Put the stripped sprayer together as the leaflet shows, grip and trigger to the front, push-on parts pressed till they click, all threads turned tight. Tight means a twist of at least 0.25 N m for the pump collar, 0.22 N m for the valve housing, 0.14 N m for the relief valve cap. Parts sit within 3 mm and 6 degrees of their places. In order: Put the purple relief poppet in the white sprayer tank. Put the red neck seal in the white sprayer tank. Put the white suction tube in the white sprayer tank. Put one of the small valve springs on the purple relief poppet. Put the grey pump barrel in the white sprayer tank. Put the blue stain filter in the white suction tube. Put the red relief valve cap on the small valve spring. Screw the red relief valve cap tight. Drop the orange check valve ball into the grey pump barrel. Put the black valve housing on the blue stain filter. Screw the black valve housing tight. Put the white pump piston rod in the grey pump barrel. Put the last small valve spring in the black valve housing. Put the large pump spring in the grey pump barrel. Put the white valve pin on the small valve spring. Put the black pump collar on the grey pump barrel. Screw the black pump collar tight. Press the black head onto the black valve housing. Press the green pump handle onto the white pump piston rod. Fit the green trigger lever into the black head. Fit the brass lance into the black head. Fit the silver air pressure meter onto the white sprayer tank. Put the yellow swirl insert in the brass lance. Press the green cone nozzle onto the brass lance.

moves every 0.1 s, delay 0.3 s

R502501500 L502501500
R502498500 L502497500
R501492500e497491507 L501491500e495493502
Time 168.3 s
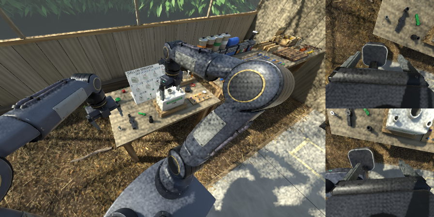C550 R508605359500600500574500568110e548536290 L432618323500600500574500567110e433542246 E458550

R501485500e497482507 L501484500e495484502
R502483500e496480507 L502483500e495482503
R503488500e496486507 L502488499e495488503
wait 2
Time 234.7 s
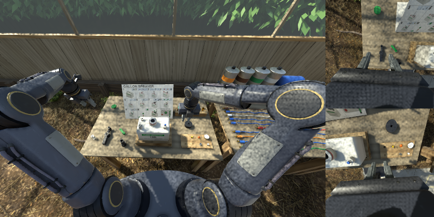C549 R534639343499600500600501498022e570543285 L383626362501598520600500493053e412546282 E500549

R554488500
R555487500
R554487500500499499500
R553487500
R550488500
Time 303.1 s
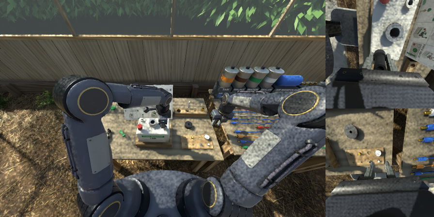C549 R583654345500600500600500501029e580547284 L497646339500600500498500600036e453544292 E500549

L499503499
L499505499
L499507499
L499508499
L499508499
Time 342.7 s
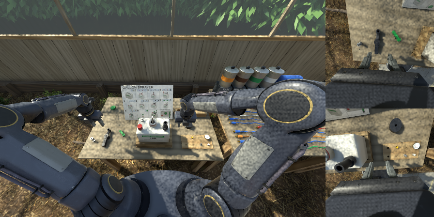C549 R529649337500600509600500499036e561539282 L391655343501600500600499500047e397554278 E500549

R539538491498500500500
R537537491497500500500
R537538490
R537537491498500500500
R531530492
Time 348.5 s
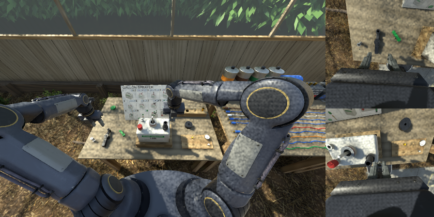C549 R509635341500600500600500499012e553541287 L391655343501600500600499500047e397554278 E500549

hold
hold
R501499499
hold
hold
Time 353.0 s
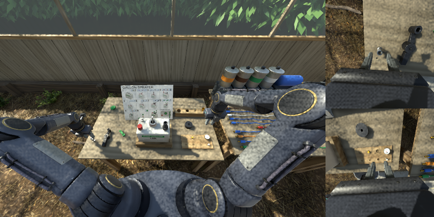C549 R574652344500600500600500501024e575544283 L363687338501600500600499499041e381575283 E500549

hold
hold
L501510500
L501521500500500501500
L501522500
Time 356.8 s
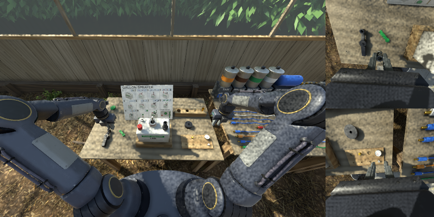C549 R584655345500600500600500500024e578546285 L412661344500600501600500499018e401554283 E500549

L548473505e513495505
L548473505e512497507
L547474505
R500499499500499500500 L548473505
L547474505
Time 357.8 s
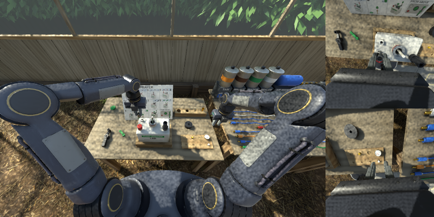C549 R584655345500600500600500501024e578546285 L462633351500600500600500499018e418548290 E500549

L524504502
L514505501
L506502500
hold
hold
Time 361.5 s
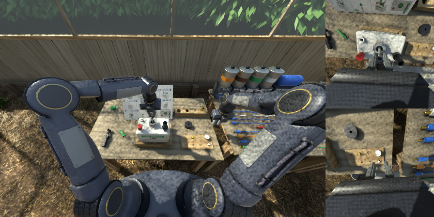C549 R584655345500600500600500501024e578546285 L480636349500600501600500499018e427550297 E500549

L499514498
L499515498
L499515498
L499515499
L500512499
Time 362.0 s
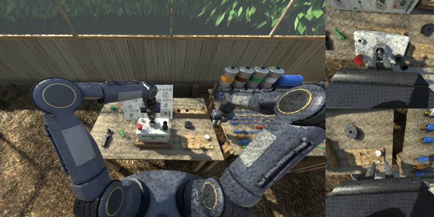C549 R584655345500600500600500501024e578546285 L479643348500600501600500499018e427551299 E500549

L500510499
hold
hold
hold
hold
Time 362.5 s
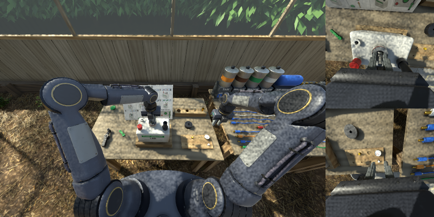C549 R584655345500600500600500501024e578546285 L479650348500600501600500499018e428553302 E500549

L500499499500500500511
hold
hold
L499500499
hold
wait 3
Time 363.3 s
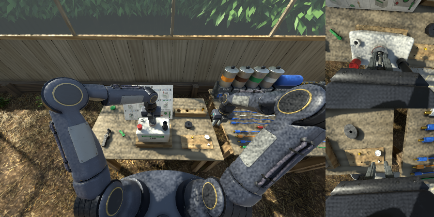C549 R584655345500600500600500501024e578546285 L479651348500600501600500499022e428553302 E500549

hold
hold
R498518490500500500512 L500485499
R497537481500501500500 L499471499
R496545477 L496465499
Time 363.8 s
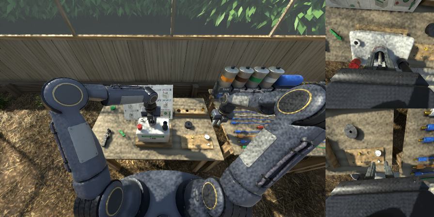C549 R584655345500600500600500501024e578546285 L479651348500600501600500499029e428553302 E500549

R496544478 L490467498
R496544477 L474473497
R496543478500501500500 L459480496500499500500
R497535481 L450493496e475495478
R498525486 L448506496
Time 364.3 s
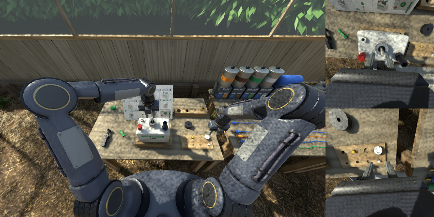C549 R582674336500600500600500500036e579550291 L476636348500600501600500499029e426549296 E500549

R498515491 L447513497
R499507496 L448515497
L449515496
L448515496
L449514496500499500500
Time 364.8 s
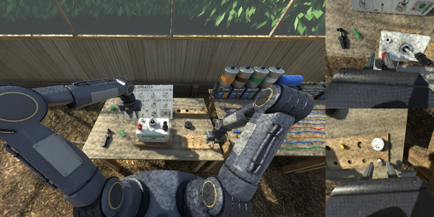C549 R581689328500600499600500499036e580558300 L450637346500600501600500500029e415546284 E500549

L447515496
L448515496
L450514497
L448515497
L449515496
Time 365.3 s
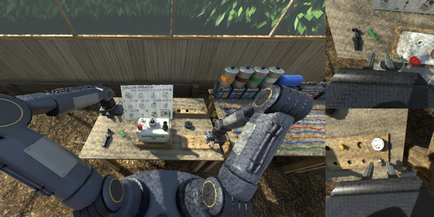C549 R581689328500600499600500499036e581558300 L423645345501600501600499500029e408547278 E500549

L450514496e483512501
L454513497
L471508497
L489502498
hold
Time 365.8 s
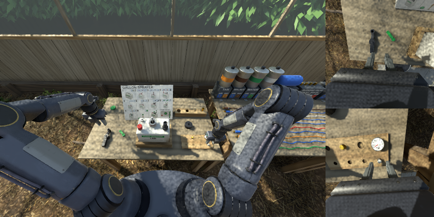C549 R581689328500600499600500499036e581558300 L396653343501600501600499500029e401551277 E500549

L501499500
R500501499 L501500500499499500500
R500510499
R500519499501500500500 L500499499500500500500
R500519499
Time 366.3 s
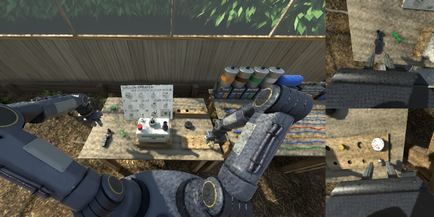C549 R581689328500600499600500499036e581558300 L391655343500600501600500501029e398553277 E500549

R500513498
R500507498
hold
hold
R500499499500501500473
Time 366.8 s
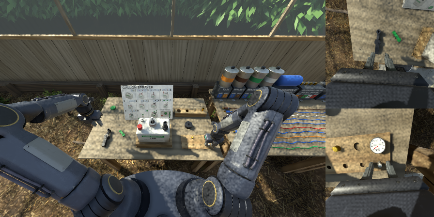C549 R581697328500600500600500499036e581563305 L391655343500600500600500501029e398553277 E500549

hold
hold
hold
hold
hold
hold
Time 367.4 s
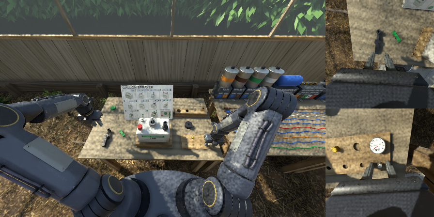C549 R581697328500600500600500498036e581564306 L391655343500600500600500501029e398553278 E500549

hold
R501500500500500500497
R501500500500500500497
R500500499500500500497
R500500499500500500497
R500500499500499500497
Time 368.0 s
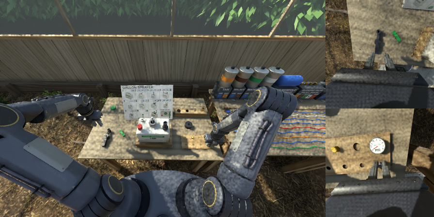C549 R581697328500600500600500498013e581564306 L391655343500600500600500501029e398553278 E500549

R500500499500500500505
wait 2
R496489500
R489479501
R475470504
R464466506
R458464507
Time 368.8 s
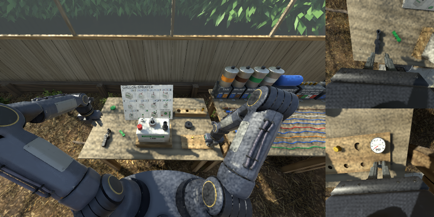C549 R580695328500600500600500498012e580562305 L391655343500600500600500501029e398553277 E500549

R457463508
R458464507
R458464507 L501499499
R457464507
R458465507
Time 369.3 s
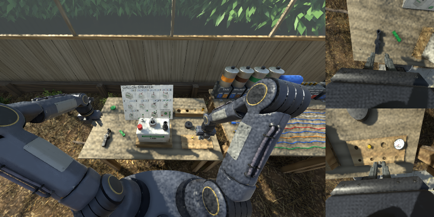C549 R561677332500600500600500499012e568550297 L391655343500600500600500501029e398553278 E500549

R458465507
R458464508
R457464507
R458464507
R458464507
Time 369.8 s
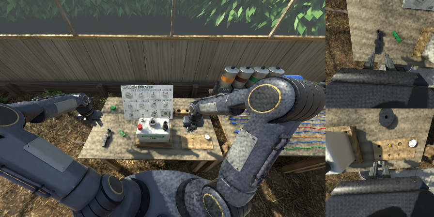C549 R538658336500600500600500498012e559542288 L391655343500600500600500501029e398553278 E500549

R457465507
R457469507
R457475508
R464489506
R474501504
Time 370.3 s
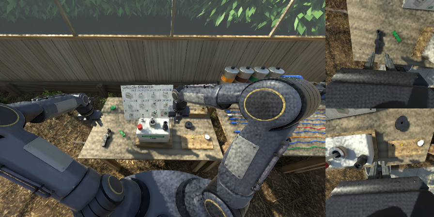C549 R516639340500600500600500498012e552539284 L391655343500600500600500501029e398553278 E500549

R487504502
R495502500
R499500499501499500500
hold
hold
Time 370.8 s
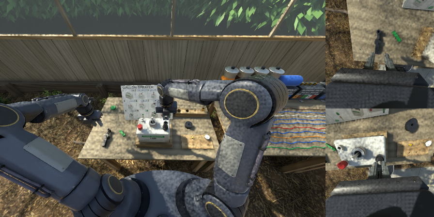C549 R501636343500600500600500498012e543541287 L391655343500600500600500501029e399553277 E500549

hold
hold
hold
hold
R502500499
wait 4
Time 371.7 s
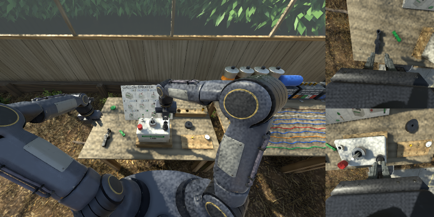C549 R501636343500600501600500499012e543541287 L391655343500600500600500501029e398553278 E500549

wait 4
R501502492
R501505486
R501505488
R501503495
R501503499
R501504499
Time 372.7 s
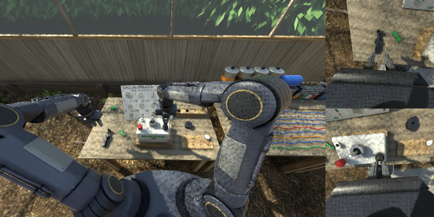C549 R501638340500600501600500499012e543540286 L391655343500600500600500501029e398553278 E500549

R501505499
R501504499
hold
R501500499
hold
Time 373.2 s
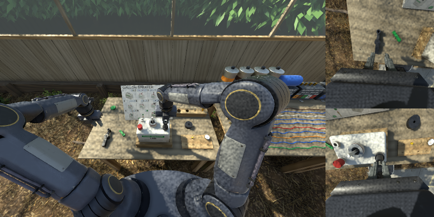C549 R501640339500600501600500499012e543540286 L391655343500600500600500501029e398553278 E500549

hold
R501500499499500500512
hold
hold
hold
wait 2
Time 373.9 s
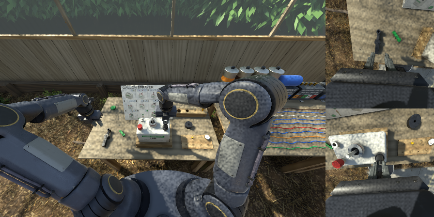C549 R501640339500600500600500499012e543541287 L391655343500600500600500501029e398553278 E500549

hold
hold
R509484504501500501540
R519472511501500501540
R532481519500501500540
R540502523500501500540
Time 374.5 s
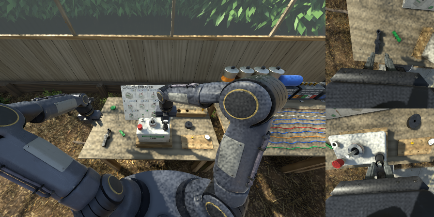C549 R501640339500600500600500499024e543541287 L391655343500600500600500501029e398553278 E500549

R539524523500500500540
R536537521500500500537
R532543519
R531544518
R531545518
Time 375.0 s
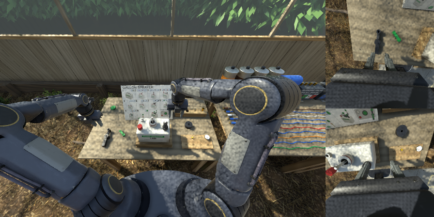C549 R518640350500600500600500499065e550541289 L391655343500600500600500501029e398553278 E500549

R531544518
R531543518
R532544519
R532544518
R530543518
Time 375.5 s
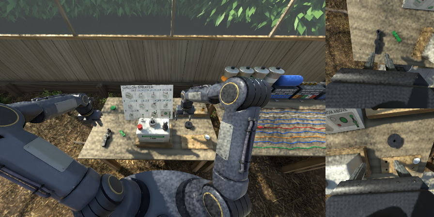C549 R534664360500600500600500498084e552551303 L391655343500600501600500501029e398553277 E500549

R525536515
R520528511
R512515506
R505506502
hold
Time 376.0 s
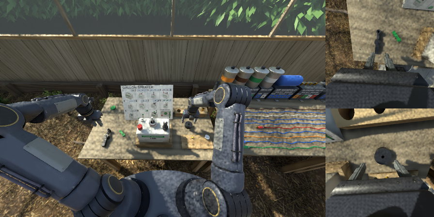C549 R549685370500600500600500498084e557567317 L391655343500600500600500501029e398553277 E500549

hold
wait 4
R500499500
hold
hold
R500499499
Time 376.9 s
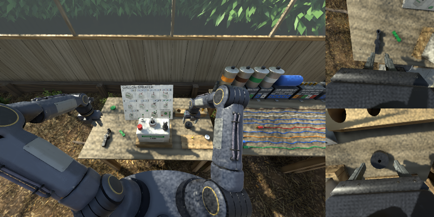C549 R551688371500600500600500498084e559571319 L391655343500600500600500501029e398553277 E500549

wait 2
R500508499
R500517499500499500500
R501521498
R501519499
R501515499
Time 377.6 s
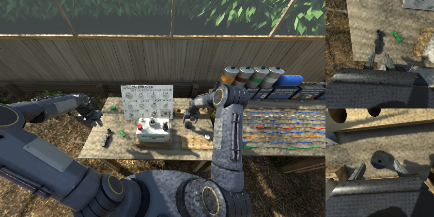C549 R551689371500600500600500498084e559572320 L391655343500600500600500501029e398553277 E500549

R501509499
R501504499
hold
hold
R500499499500500500460
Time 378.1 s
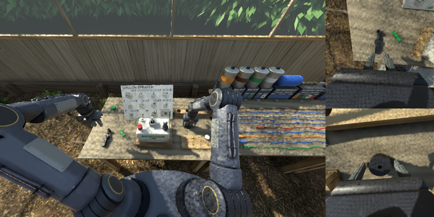C549 R551698371500600500600500499084e558578323 L391655343500600500600500501029e398553277 E500549

R500499499500500500460
R500499500500500500460
R500499500500500500460
R500500499500500500460
R500500499500500500490
R501500499500500500490
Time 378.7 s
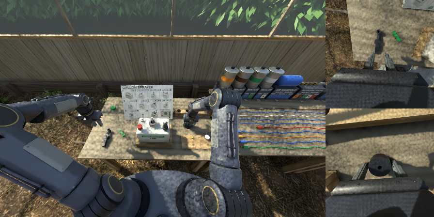C549 R551699371500600500600500499064e558578323 L391655343500600500600500501029e398553277 E500549

R501500499500500500490
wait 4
R494486496500490500500
R486472492500479500500
R478461489501469500500
R473458487500463500500
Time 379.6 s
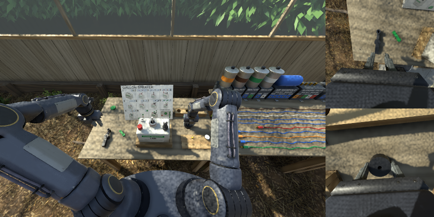C549 R551698371500600500600500501061e558578323 L391655343500600500600500501029e398553277 E500549

R471457487500460500500
R472457486499459500500
R472457486499459500500
R472457486500459500500
R471457486500458500500
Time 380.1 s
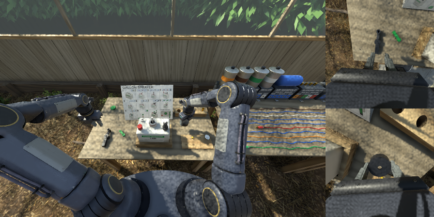C549 R538678365500600500580500560061e558564315 L391655343500600500600500501029e398553277 E500549

R472457486500459500500
R471457486499459500500
R472457486499459500500
R472458486500459500500
R471458486500458501500
